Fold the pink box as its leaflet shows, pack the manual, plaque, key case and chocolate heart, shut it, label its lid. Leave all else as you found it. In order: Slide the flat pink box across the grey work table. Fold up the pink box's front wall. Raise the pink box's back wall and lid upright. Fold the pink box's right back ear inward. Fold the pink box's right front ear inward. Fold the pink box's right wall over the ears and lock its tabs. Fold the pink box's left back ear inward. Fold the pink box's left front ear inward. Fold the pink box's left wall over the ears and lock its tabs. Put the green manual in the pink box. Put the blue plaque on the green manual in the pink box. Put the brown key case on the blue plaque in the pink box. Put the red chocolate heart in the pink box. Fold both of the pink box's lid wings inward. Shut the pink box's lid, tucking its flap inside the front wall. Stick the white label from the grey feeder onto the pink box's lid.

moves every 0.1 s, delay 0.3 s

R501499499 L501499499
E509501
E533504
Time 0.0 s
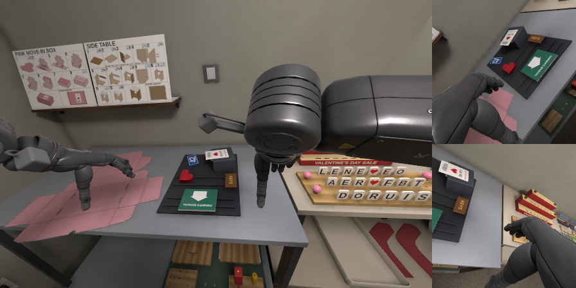C529 R524557316500600500545500589096t515488623i521606624m504606625r487607622l472604602e586514260 L426562324500600500455500411096t515512623i521394624m504394625r487393622l472396602e366544249 E526520

E567508
E601511
E626514
E638515
E634515
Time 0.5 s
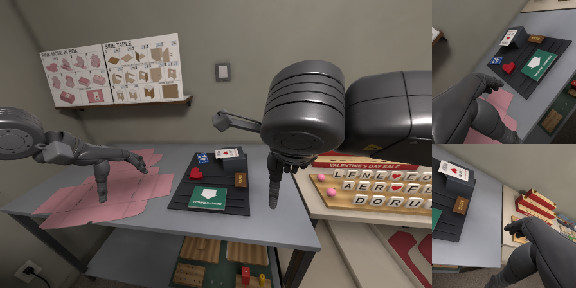C529 R538557311500600500558500581096t515488623i521606624m504606625r487607622l472604602e589514246 L441562334500600500441500419096t515512623i521394624m504394625r487393622l472396602e371544270 E535521

E614513
E581509
hold
hold
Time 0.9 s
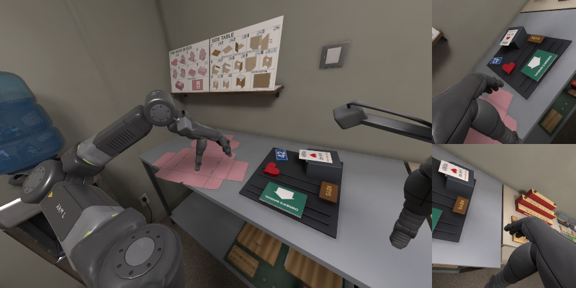C528 R575557278500600500593500537096t515488623i521606624m504606625r487607622l472604602e584514196 L506562349500600500407500463096t515512623i521394624m504394625r487393622l472396602e412544333 E568525

hold
hold
hold
hold
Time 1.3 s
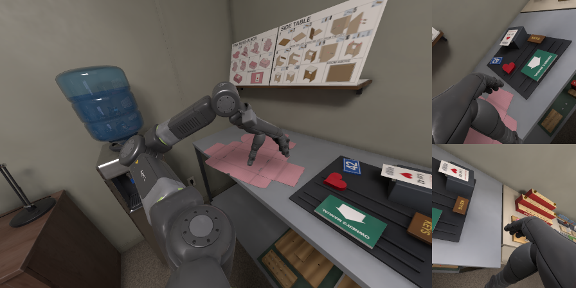C528 R583558261500600500599500517096t515488623i521606624m504606625r487607622l472604602e574515178 L531563345500600500401500483096t515512623i521394624m504394625r487393622l472396602e436544349 E580526

hold
R500497499 L500497499e498497499
R499491499e498494501 L499491499e495486496
R498483499500500499500e496487501 L498483499500500499500e492474495
R498475498e493480500 L498475499e492466497
R498470499e492475500 L499470499e494463499
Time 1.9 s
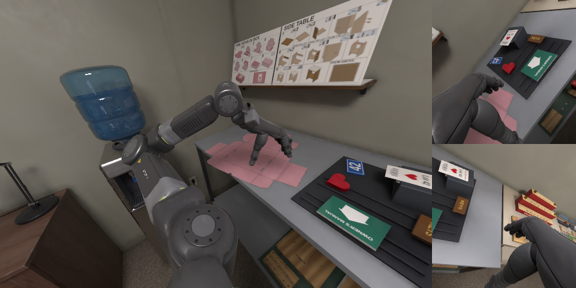C528 R583557260500600500599500516096t515488623i521606624m504606625r487607622l472604602e574515178 L532563345500600500401500484096t515512623i521394624m504394625r487393622l472396602e436544349 E580526

R499471499e492476500 L500470499e497465501
R501474499e493477500 L501474499e497469501
R502477499e494478499 L501476499e498472501
R502478499e494479499 L501478499e498474502
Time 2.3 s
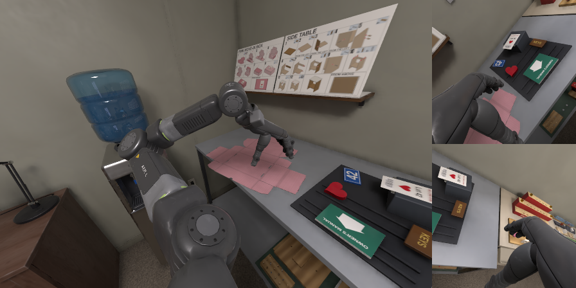C527 R588557261501600500599499516096t515488623i521606624m504606625r487607622l472604602e577515179 L537562346501600500401501484096t515512623i521394624m504394625r487393622l472396602e440538349 E580526

R501478499e494478500 L501477499e498473502
R501479499e495478500 L501477499e498471501
R501478499e495478500 L501477499e499470501
R502482499e497480500 L502480499e498470500
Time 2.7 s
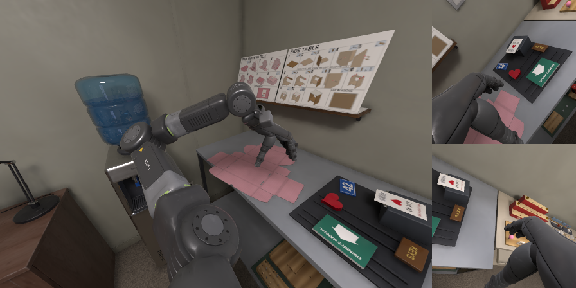C527 R594557262501600500599499516096t515488623i521606624m504606625r487607622l472604602e580516179 L542562347501600500401501484096t515512623i521394624m504394625r487393622l472396602e444537351 E580526

R502488499500500501500e498485500 L502487499500500501500e498474500
L502495499e499484499
hold
hold
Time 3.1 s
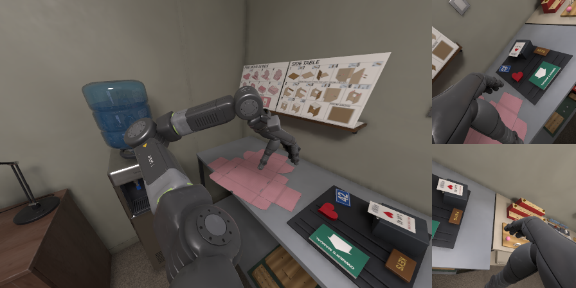C527 R599559263501600500599499516096t515488623i521606624m504606625r487607622l472604602e583518180 L547564348501600500401501484096t515512623i521394624m504394625r487393622l472396602e449536352 E580526

hold
hold
hold
L501499499
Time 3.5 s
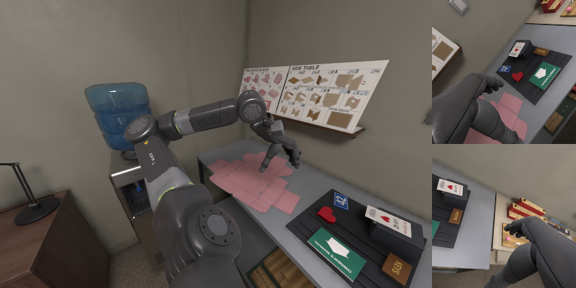C527 R599561263500600499599500516096t515488623i521606624m504606625r487607622l472604602e583519180 L548566348500600500401500484096t515512623i521394624m504394625r487393622l472396602e449536352 E580526

L503501500499499500500
L506503502497499500500e505506505
L510506503495498500500e509511509
L515510504493497500500e514515513
L519514505491496501500e519516515
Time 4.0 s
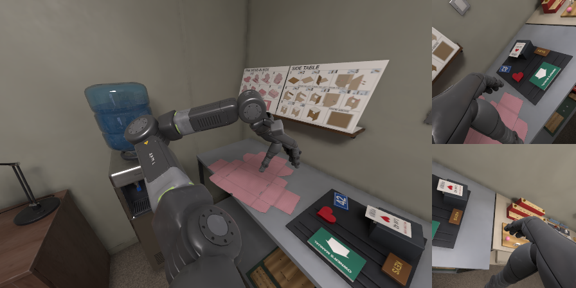C527 R599561263500600500599500516096t515488623i521606624m504606625r487607622l472604602e583519180 L549566348500600499401500483096t515512623i521394624m504394625r487393622l472396602e450536353 E580526

L523518506490496502500e524519517
L527522504489495503500e529522518
L532526502488495504500e534522518
L536530499488495505500e540522517
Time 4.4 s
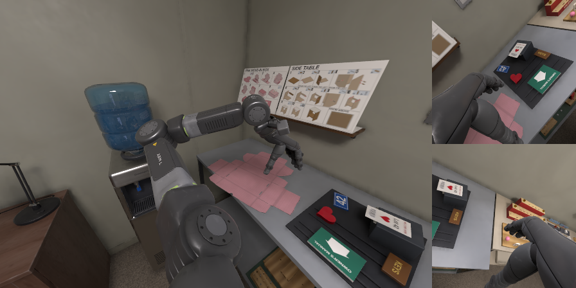C527 R599561263500600500599500516096t515488623i521606624m504606625r487607622l472604602e583519180 L554571350499599488402497480096t515512623i521394624m504394625r487393622l472396602e457543358 E580526

L540534496489495507500e547523517
L543535492491495509500
L545536487493496511500
L545538483496496512500e561514506
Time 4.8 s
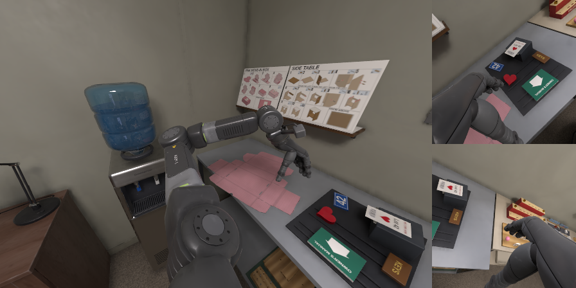C527 R599561263500600500599500516096t515488623i521606624m504606625r487607622l472604602e583519179 L567582350494596472404487474096t515512623i521394624m504394625r487393622l472396602e473552365 E580526

L546538480499496513500e564510501
L545535479502496513500e564503496
L544532477506496513500e564498491
L541528478510496512500e562494486
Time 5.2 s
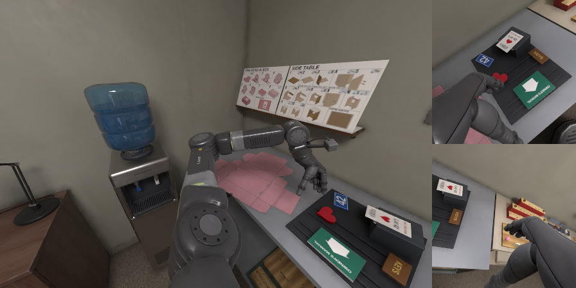C527 R599561263500600500599500516096t515488623i521606624m504606625r487607622l472604602e583519179 L584597344481591463409469471096t515512623i521394624m504394625r487393622l472396602e497558367 E580526

L538522480513496510500e561490481
L536517484515495508500e557486477
L534511488518495506500e552483474
L532505491520495505500e548481471
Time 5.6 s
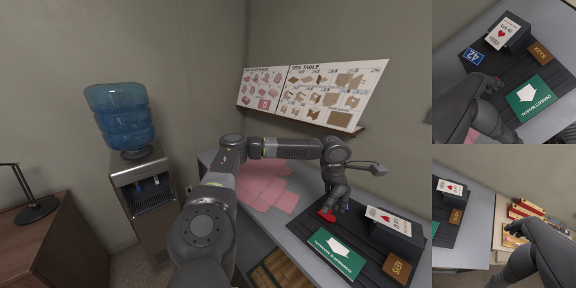C527 R599560263500600499599500516096t515488623i521606624m504606625r487607622l472604602e583519179 L600609336467589469418457463096t515512623i521394624m504394625r487393622l472396602e522556362 E580526

L530499494520496503500e543482470
L528492497520496501500e537482470
L526488500520496499500e530480471
L523484501519496497500e527481472
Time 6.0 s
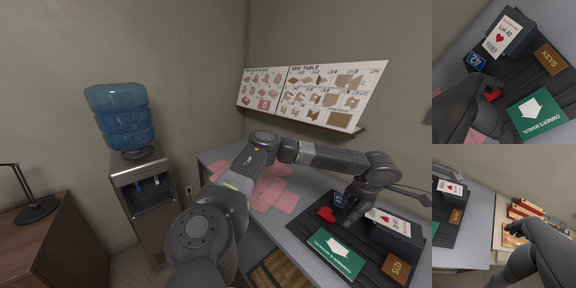C527 R599561263500600500599500516096t515488623i521606624m504606625r487607622l472604602e583519180 L613614333460591488425461448096t515512623i521394624m504394625r487393622l472396602e541549350 E580526

L520483501517497496500e521484475
L517482500514497496500e516485478
R499499499 L513484500512498497500e512489482
L510486500509498498500e509491485
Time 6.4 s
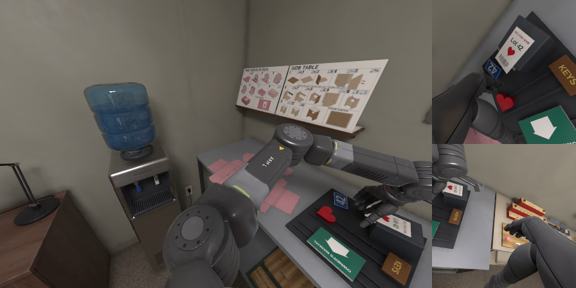C527 R599561263500600499599500516096t515488623i521606624m504606625r487607622l472604602e582519180 L624609334462592510427477435096t515512623i521394624m504394625r487393622l472396602e551541340 E580526

L506491500506499498500
hold
hold
hold
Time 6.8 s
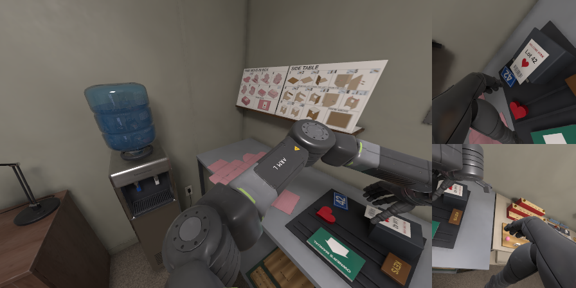C527 R599561263500600500599500516096t515488623i521606624m504606625r487607622l472604602e583519180 L629604335465591522429490431096t515512623i521394624m504394625r487393622l472396602e556538334 E580526

hold
hold
hold
L498497498
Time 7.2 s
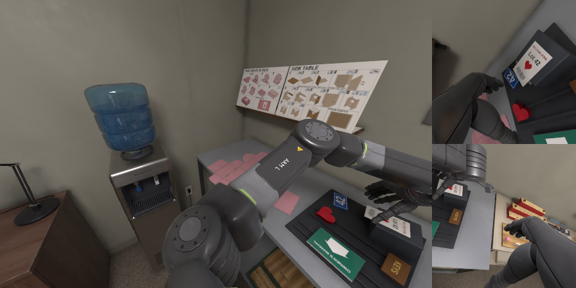C527 R599561263500600500599500516096t515488623i521606624m504606625r487607622l472604602e583519180 L630604335466591524429492430096t515512623i521394624m504394625r487393622l472396602e556538333 E580526

hold
L499497498
hold
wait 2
B499502501
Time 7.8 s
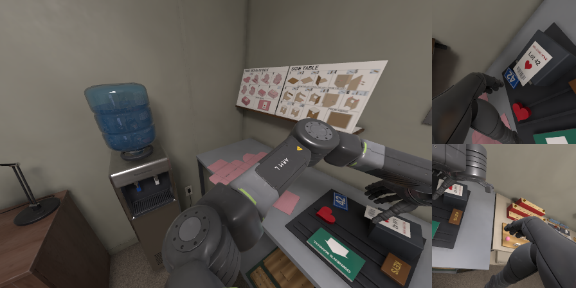C527 R599561263500600500599500516096t515488623i521606624m504606625r487607622l472604602e583519180 L630604335466591524429491430096t515512623i521394624m504394625r487393622l472396602e556538333 E580526

B498507503
B495514507
B492522512
B490530516
B487538519
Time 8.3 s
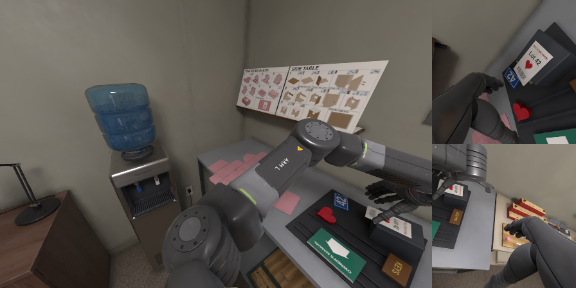C527 R599561263500600500599500516096t515488623i521606624m504606625r487607622l472604602e582519182 L629604335466591524429492430096t515512623i521394624m504394625r487393622l472396602e554538336 E580526

B485544522
B483549525
B481553527
B479557529
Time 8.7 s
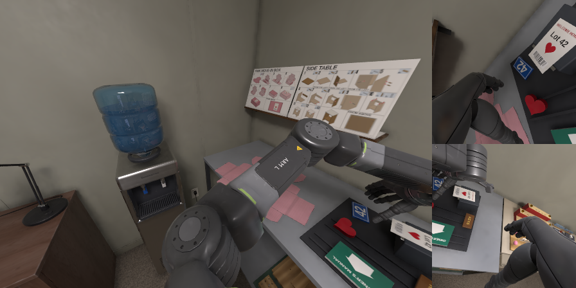C527 R599561263500600500599500516096t515488623i521606624m504606625r487607622l472604602e582519181 L629603335466591524429492430096t515512623i521394624m504394625r487393622l472396602e555538335 E580526

B478561531
B478563532
B477564533
B477564533
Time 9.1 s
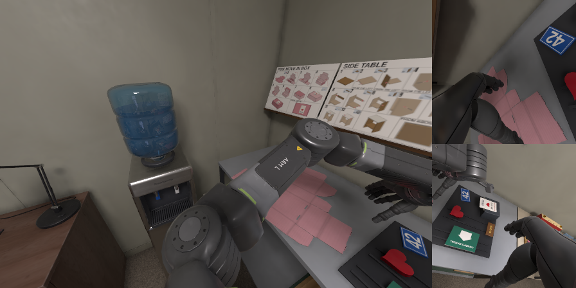C527 R599561263500600500599500516096t515488623i521606624m504606625r487607622l472604602e581519185 L629604335466591524429492430096t515512623i521394624m504394625r487393622l472396602e552538338 E580526

B477564533
B478562531
B480557529
B481554528
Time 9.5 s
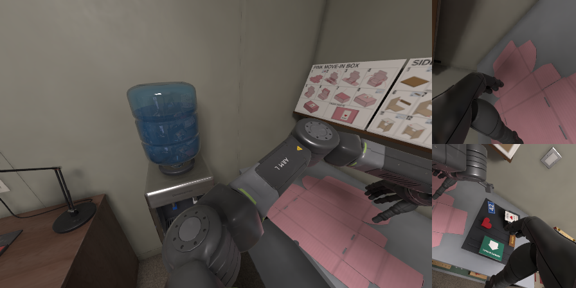C527 R599561263500600499599500516096t515488623i521606624m504606625r487607622l472604602e581519184 L629604335466591524429491430096t515512623i521394624m504394625r487393622l472396602e552538337 E580526

B482550526
B484545523
B487538519
B489532516
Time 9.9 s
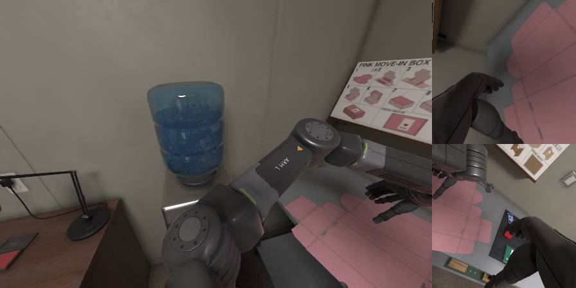C527 R599561263500600500599500516096t515488623i521606624m504606625r487607622l472604602e582519182 L630604334466591524429491430096t515512623i521394624m504394625r487393622l472396602e554538336 E580526

B492524512
B494516509
B497509505
hold
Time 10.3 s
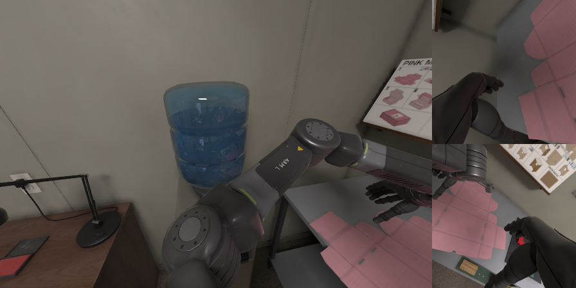C527 R599561263500600499599500516096t515488623i521606624m504606625r487607622l472604602e583519179 L630604334466591523429491430096t515512623i521394624m504394625r487393622l472396602e556538332 E580526

hold
hold
hold
hold
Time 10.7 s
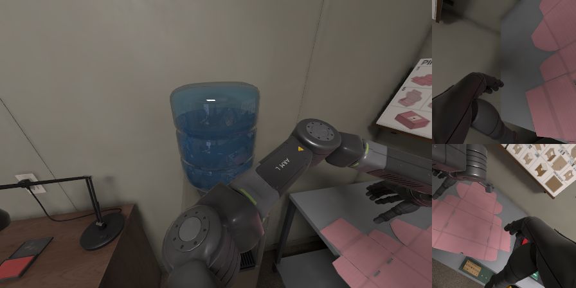C527 R599561262500600499599500516096t515488623i521606624m504606625r487607622l472604602e583519179 L630604334466591524429491430096t515512623i521394624m504394625r487393622l472396602e556538332 E580526

hold
hold
hold
hold
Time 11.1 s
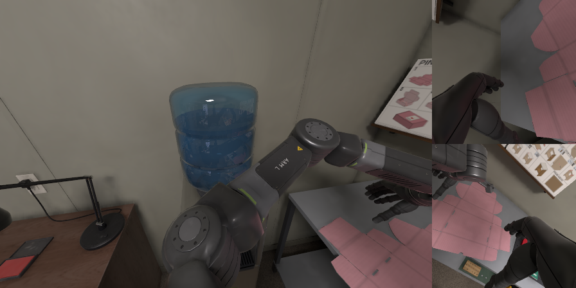C527 R599561263500600500599500516096t515488623i521606624m504606625r487607622l472604602e583519180 L630604335466591524429491430096t515512623i521394624m504394625r487393622l472396602e555538334 E580526

hold
hold
hold
R498500501502501502500
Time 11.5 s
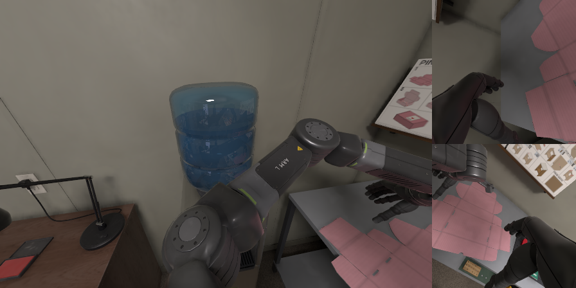C527 R599561263500600500599500516096t515488623i521606624m504606625r487607622l472604602e583519180 L630604335466591524429491430096t515512623i521394624m504394625r487393622l472396602e556538333 E580526

R496502505505502505500
R493504509509503509500
R490505513512505512500
R488505517516507516500
R486505522519508520500
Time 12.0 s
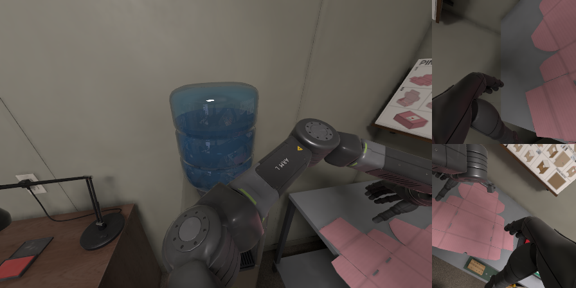C527 R598562266494600506599505514096t515488623i521606624m504606625r487607622l472604602e584521180 L630604335466591524429491430096t515512623i521394624m504394625r487393622l472396602e556538334 E580526

R485503525521511525500e509524499
R485500527523514530500e509527499
R485495528525517535500e509530497
R488490528526519540500e510537498 Le500500500
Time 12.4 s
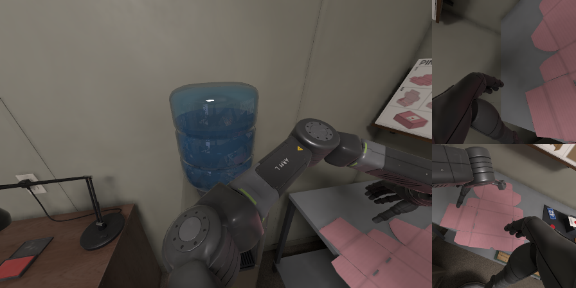C527 R592564275471591531596528507096t515488623i521606624m504606625r487607622l472604602e587529180 L630604335466591524429491430096t515512623i521394624m504394625r487393622l472396602e556538333 E580526

R492483527527522545500
R500477525527525551500
R510474521525526556500
R523472515524527561500
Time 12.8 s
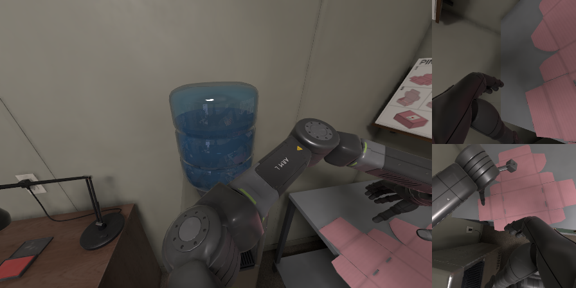C527 R587559289446550568570572503096t515488623i521606624m504606625r487607622l472604602e590543180 L630604335466591524429492430096t515512623i521394624m504394625r487393622l472396602e556538334 E580526

R537472507523527567500
R552477497522527573500
R567485486522525578500
R582500476523524583500
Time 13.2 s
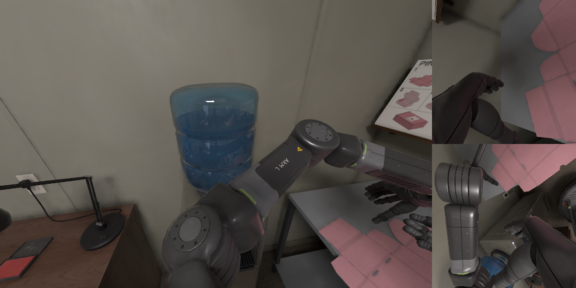C527 R595547296465482592500598520096t515488623i521606624m504606625r487607622l472604602e591562178 L630604335466591524429492430096t515512623i521394624m504394625r487393622l472396602e556538333 E580526

R595519468526524585500
R599540469526525579500e483551500
R591556477522527563500e486536506
R579564487514529546500e492519512
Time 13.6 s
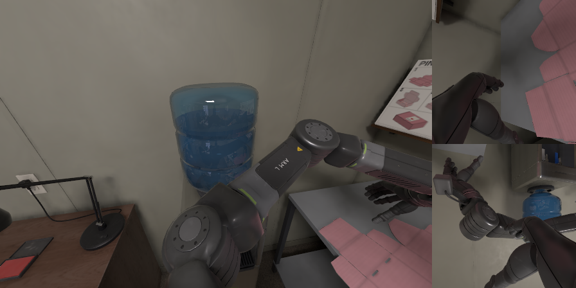C527 R629544288539453579428538558096t515488623i521606624m504606625r487607622l472604602e587583176 L630604335466591524429492430096t515512623i521394624m504394625r487393622l472396602e556538334 E580526

R568567492504531533500e496506516
R560567490495532525500e500498518
R552559485488531520500e503491519
R544551480483529517500e505485519
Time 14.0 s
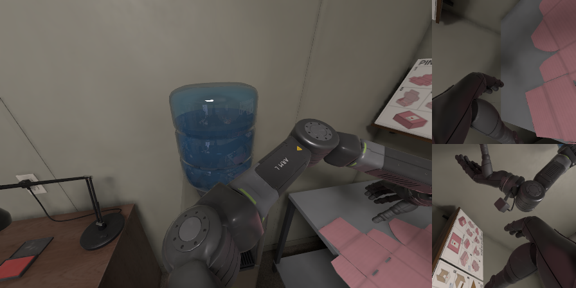C527 R664569280588485545452475584096t515488623i521606624m504606625r487607622l472604602e583592179 L629604335466591524429492430096t515512623i521394624m504394625r487393622l472396602e555538334 E580526

R537545477479525516500e505481520
R527539475476521515500e505479520
R518537474475517517500e505478520
R510535473476513519500e504477519
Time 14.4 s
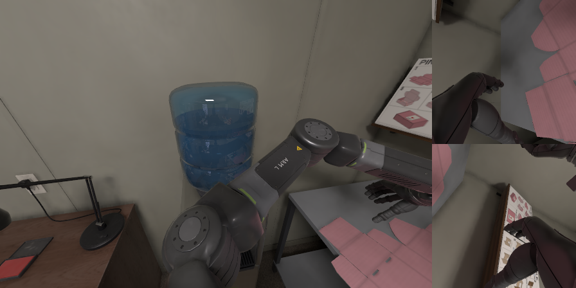C527 R684593271599514508494486599096t515488623i521606624m504606625r487607622l472604602e584588186 L629604335466591524429491430096t515512623i521394624m504394625r487393622l472396602e555538334 E580526

R503533471480511521500
R499529469486511523500
R496526468494513525500
R494522466503516527500e502482512
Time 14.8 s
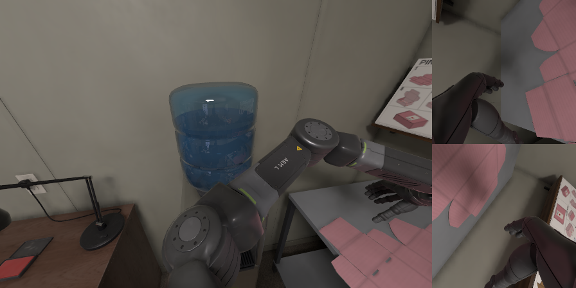C527 R689609259591537480513519597096t515488623i521606624m504606625r487607622l472604602e586580193 L629604335466591524429492430096t515512623i521394624m504394625r487393622l472396602e555538334 E580526

R492520467511520528500e501483509
R491516468517523527500e502485507
R489514474519523525500e501489506
R489510479518522522500
